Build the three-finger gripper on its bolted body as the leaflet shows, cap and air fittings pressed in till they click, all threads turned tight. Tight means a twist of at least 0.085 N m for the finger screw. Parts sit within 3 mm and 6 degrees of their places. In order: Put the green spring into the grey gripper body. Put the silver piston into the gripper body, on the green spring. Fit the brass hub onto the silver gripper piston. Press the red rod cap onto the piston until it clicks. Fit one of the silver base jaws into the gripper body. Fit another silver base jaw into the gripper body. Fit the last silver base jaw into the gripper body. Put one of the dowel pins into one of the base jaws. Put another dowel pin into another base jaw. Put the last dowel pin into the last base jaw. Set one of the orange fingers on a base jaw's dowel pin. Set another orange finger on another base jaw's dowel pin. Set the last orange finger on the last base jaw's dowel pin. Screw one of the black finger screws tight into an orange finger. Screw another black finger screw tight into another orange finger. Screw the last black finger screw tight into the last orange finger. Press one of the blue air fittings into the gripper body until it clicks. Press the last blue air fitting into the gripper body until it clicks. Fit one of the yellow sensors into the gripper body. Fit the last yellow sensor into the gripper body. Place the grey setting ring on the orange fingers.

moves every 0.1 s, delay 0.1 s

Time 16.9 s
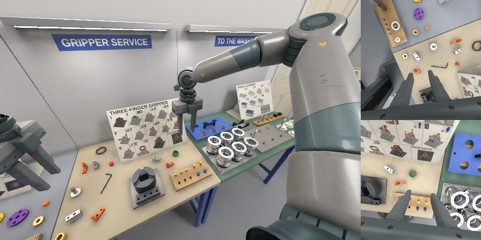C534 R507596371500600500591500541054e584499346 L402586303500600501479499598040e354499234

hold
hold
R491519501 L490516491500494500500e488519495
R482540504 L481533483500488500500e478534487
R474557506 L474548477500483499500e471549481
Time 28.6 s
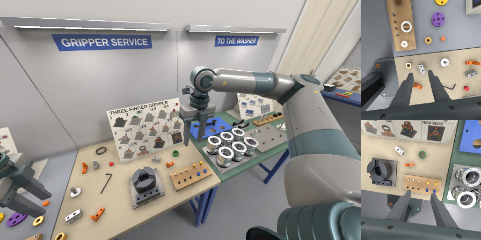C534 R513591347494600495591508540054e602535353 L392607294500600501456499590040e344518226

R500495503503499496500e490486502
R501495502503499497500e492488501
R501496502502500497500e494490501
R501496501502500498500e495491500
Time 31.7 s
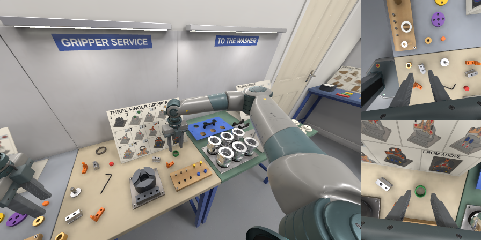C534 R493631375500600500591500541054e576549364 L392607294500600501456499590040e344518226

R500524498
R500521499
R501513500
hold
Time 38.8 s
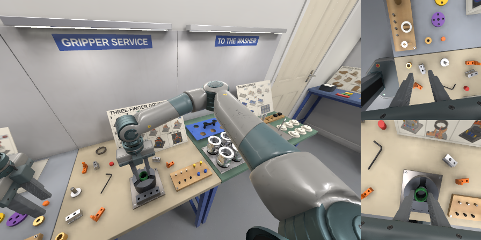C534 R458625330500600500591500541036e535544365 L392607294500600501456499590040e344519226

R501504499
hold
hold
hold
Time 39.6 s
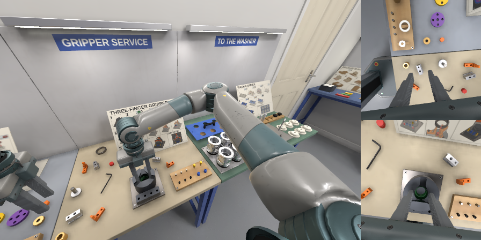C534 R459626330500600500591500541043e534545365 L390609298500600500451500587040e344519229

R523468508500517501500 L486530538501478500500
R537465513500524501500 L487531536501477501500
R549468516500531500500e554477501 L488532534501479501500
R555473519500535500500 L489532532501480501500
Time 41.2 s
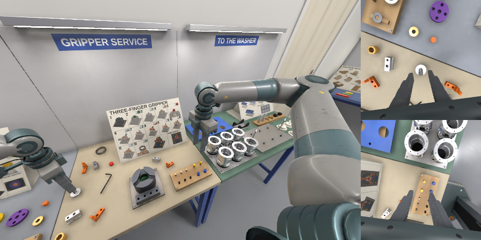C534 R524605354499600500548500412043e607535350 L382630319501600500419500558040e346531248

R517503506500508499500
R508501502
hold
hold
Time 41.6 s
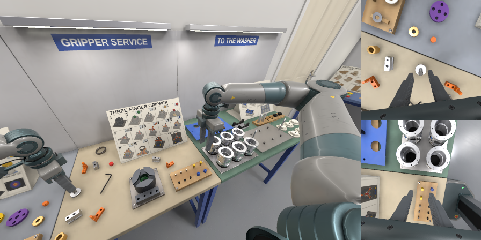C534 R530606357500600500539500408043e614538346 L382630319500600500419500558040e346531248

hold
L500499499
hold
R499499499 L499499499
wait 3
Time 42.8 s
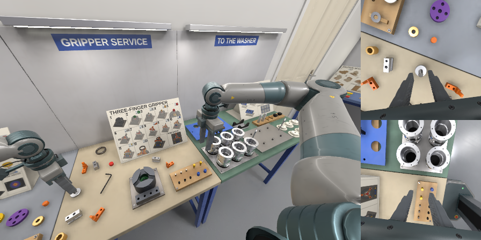C534 R529606357500600500539500408043e614538346 L382633319501600500419500558040e345532248

L500508499e502501506
Le502500505
hold
hold
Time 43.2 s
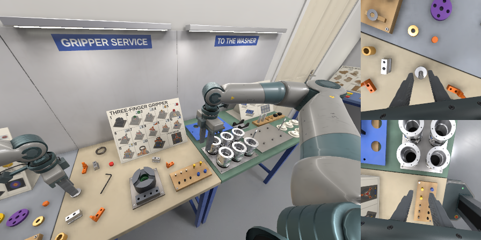C534 R529607357500600500539500408043e614538346 L382636319500600500419500558040e346533249

L500499499500500500467
hold
hold
hold
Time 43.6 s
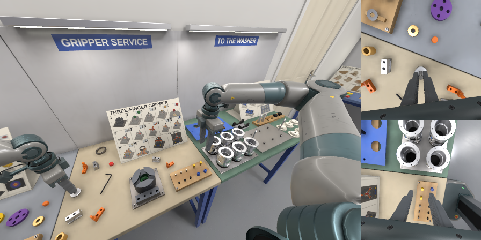C534 R529606357500600500539500408043e614538346 L382636319500600500419500558013e346533249

L501497499
L504488499
L511476500
L526467503
L542464505
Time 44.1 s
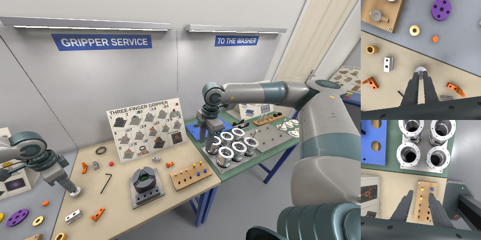C534 R530606357500600500539500408043e614538346 L384631319501600500419500558013e346532249

L554469506
L560473507e524478535
L562478507e527479538
L563480508e530480540
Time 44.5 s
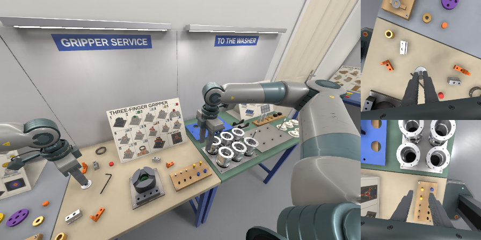C534 R529606357500600500539500408043e614538346 L401621322500600500419500558013e351525256

R500499498 L564483507e533483541
L565486507
L565488508
L566490508
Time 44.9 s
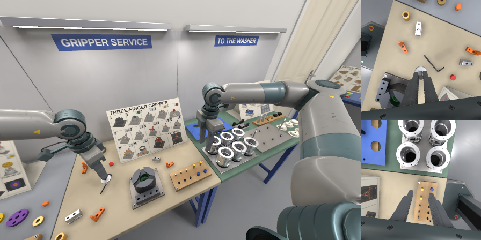C534 R529607356500600500539500408043e614538346 L422616324500600500419500558013e362518270

L566492508
L565494507e546493540
L560498507e545495537
L554501506
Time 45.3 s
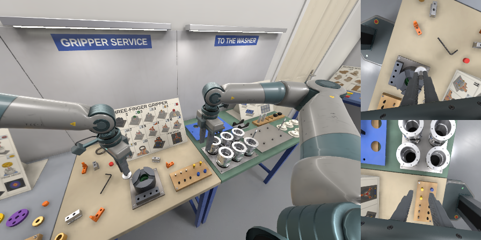C534 R529606356500600500539500408043e613538346 L445613327500600500419500558013e376515284

L538507503
L523510501
L510509500
hold
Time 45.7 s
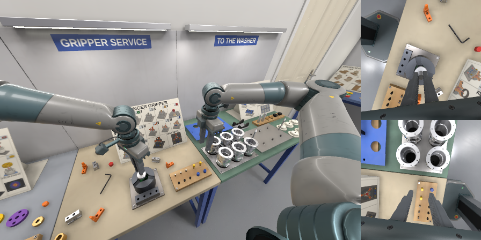C534 R529607356500600500539500408043e613538346 L457616329500600500419500558013e387515293

hold
hold
hold
L500501499
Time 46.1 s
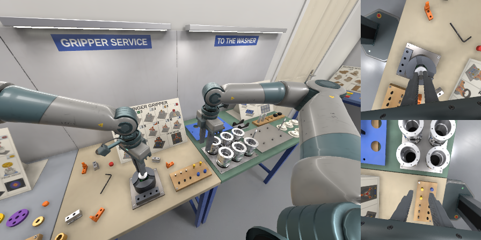C534 R529607356500600500539500408043e613538346 L458617329500600500419500558013e388515294

L500503499
L500505499
L499505499
L499506499
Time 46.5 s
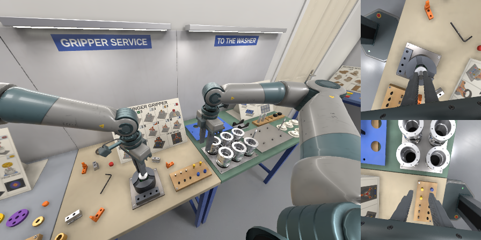C534 R529607356500600500539500408043e613538346 L458618329500600500419500558013e388516294

L499506499
L500506498
L500506498
L500506498
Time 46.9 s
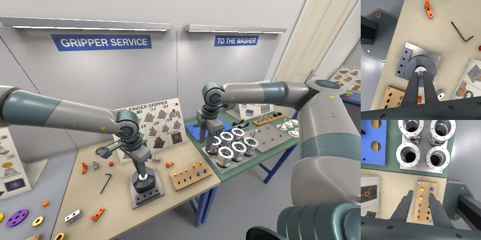C534 R529607356500600500539500408043e613538346 L458621329500600500419500558013e388518295

L500506499
L500506499
L499506499
L499506499
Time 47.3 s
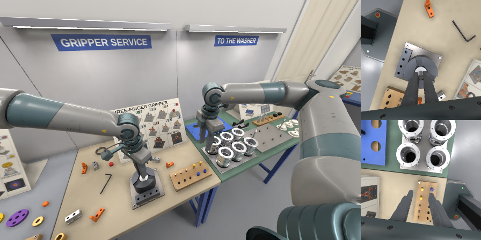C534 R529607356500600500539500408043e613538346 L458623329500600500419500558013e388519295

L500506499
L500506499
L500506499
L500504499
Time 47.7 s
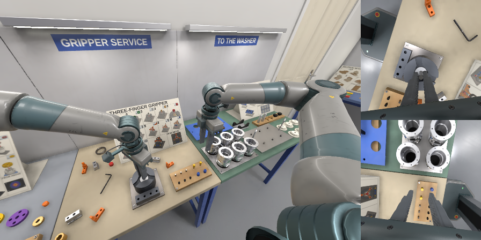C534 R529607356500600500539500408043e613538346 L458625329500600500419500558013e388521296

hold
hold
hold
L500499499500500500531
hold
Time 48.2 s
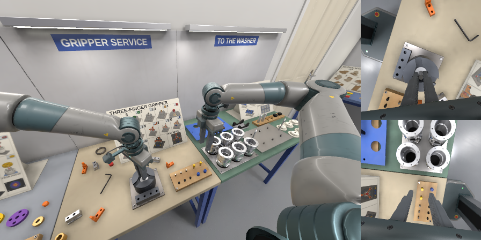C534 R529607356500600500539500408043e613538346 L458626329500600500419500558013e389521297

hold
L499500498
L498494497
L495485495
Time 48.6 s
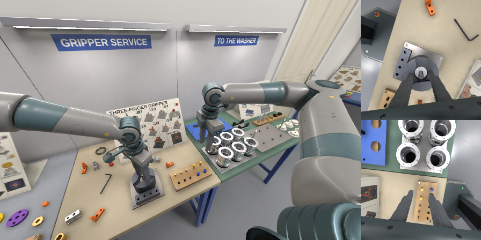C534 R529607356500600500539500408043e613538346 L458626329500600500419500558044e389521297

L486479488e487485485
L471482477e474485475
L459489467
L451496461
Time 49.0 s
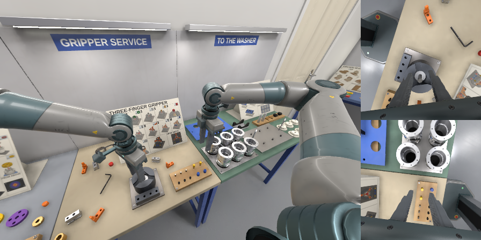C534 R529607356500600500539500408043e613538346 L452621325500600500419500558044e385517292

L449501459
L449504459e456503456
L449506459e458504454
L450506460e459506451
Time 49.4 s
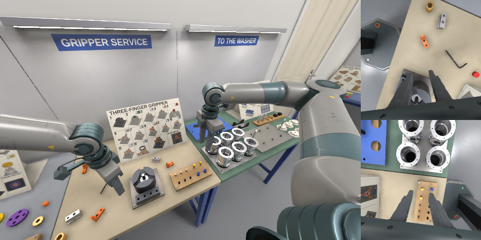C534 R529607356500600500539500408043e614538346 L436621312501600501419500558044e369516278

L449507460e459509447
L449509460e461512444
L450511460e460523440
L450512460e461531435
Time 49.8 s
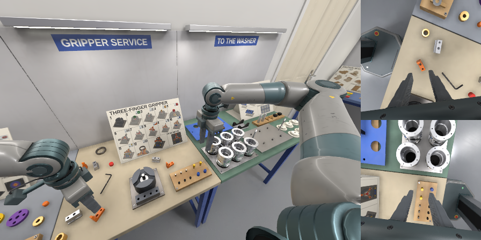C534 R529607357500600500539500408043e614538346 L418624299501600500419500558044e355519260

L453513461e463538433
L455514464e470540435
L462513469
L471512476
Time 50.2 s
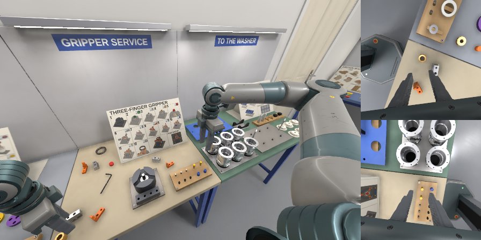C534 R529606357500600500539500408043e614538346 L403628286501600500419501558044e342530237

L481509485
hold
hold
hold
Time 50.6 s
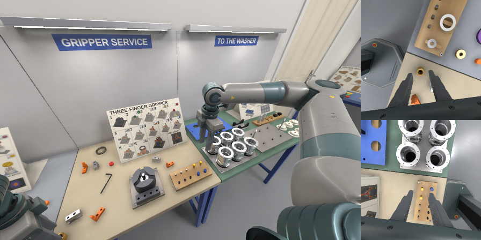C534 R529606357500600500539500408043e614538347 L396631282501600500419500558044e339536225

hold
L501508498
L501517498e499513506
L501522498e498521505
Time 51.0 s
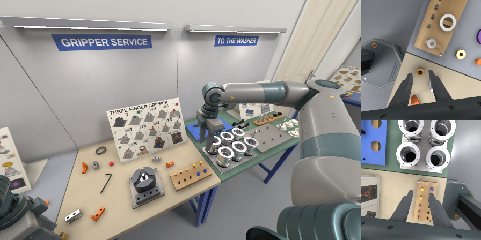C534 R529606357500600500539500408043e614538347 L396633282500600500419500558044e339537225

L501520499e498521504
L501513499
hold
L500501499
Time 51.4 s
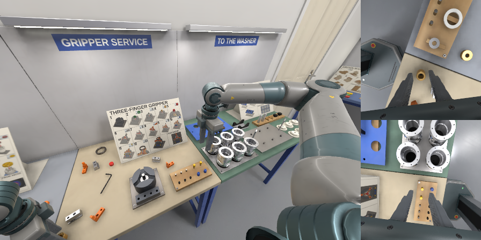C534 R529606357500600500539500408043e614538346 L397639281500600500419500558044e338543227

hold
hold
L500499499500500500476
hold
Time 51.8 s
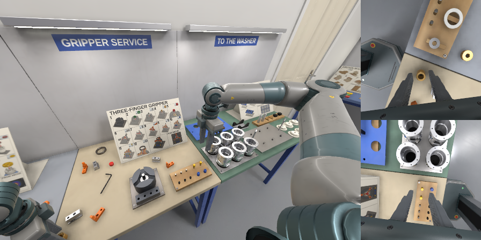C534 R529607357500600500539500408043e614538347 L396639281500600500419500558044e338544226

hold
hold
L502493501
L505481503500500500493
L514470510501500500504
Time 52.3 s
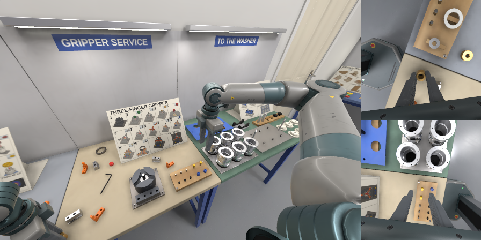C534 R529607357500600500539500408043e614538347 L396639281500600500419500558025e338543226

L527463519
L539463529e517471553
L546467535e525469566
L550472538
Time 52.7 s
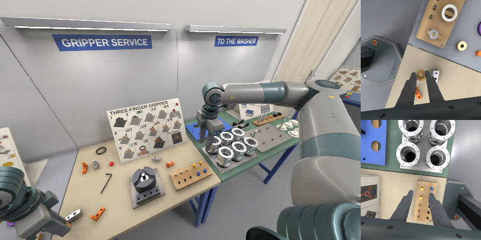C534 R529606357501600500539500408043e614538347 L404629287500600501419500558025e341537235

L551477539
L552480539
L552482539e539484562
L553484539e542485559
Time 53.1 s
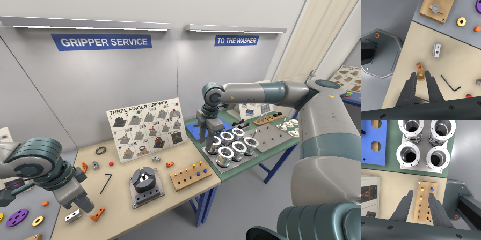C534 R529606357500600500539500408043e613538346 L420620300500600500419500558025e351528258

L553486540e546488557
L554489541e546492553
L553491540
L551494539
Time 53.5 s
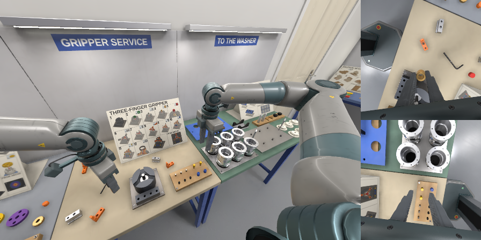C534 R529607357500600500539500408043e613538346 L438615314500600500419500558025e366523278

L547498536
L538503529
L526508519
L513509510
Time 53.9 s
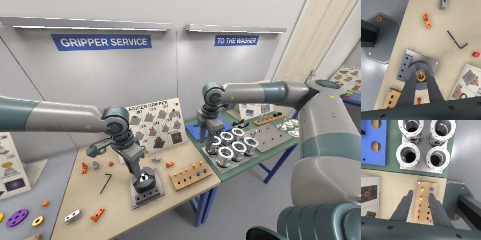C534 R529606356500600500539500408043e613538346 L454614327500600500419500558025e381523292

L505506503
L501502500500500500500
hold
hold
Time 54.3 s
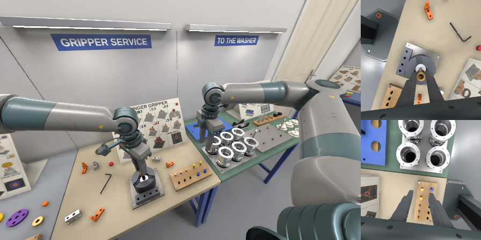C534 R529606356500600500539500408043e613538346 L458617329500600500419500558025e384525295

hold
L499500498
L499502498
L499504498
